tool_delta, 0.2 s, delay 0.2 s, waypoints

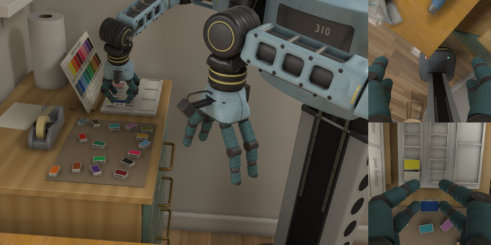R -153 578 1160, 0 95 30, 100 0 -1, 25, tips 19 -21 131, 19 20 131, -19 21 131, -19 -22 131. L 84 419 631, 0 100 0, -59 0 81, 112, tips 19 66 131, 19 -66 131, -19 -66 131, -19 66 131. Base. Camera 1446, 3 49 87, 100 -6 0

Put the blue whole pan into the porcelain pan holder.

R559517540499501503501t500500500i500500500m500496498r500504498 L500500500500500500500 B500500500
